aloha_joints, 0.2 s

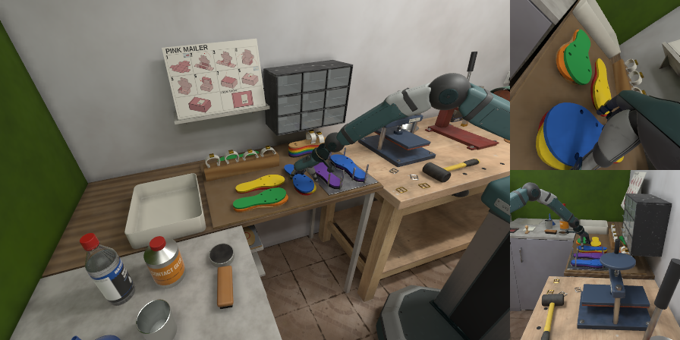R joints 49 57 75 8 -24, 531 -534 950, -13 -22 -97, 87 -50 0, 69, tips 15 -10 124, 15 104 124, 7 44 74. Torso joints 731. Base. Camera 972 261 1581, -23 -81 -54, -95 31 -6
[0.848, 0.998, 1.314, 0.145, -0.413, 0.72, 0.015, -0.010, 0.124, 0.015, 0.104, 0.124, 0.007, 0.044, 0.074, 0.731, 0.000, 0.000, 0.000]

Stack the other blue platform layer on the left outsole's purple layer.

[0.848, 1.018, 1.310, 0.127, -0.413, 0.72, 0.015, -0.010, 0.124, 0.015, 0.104, 0.124, 0.007, 0.043, 0.073, 0.731, 0.000, 0.000, 0.000]
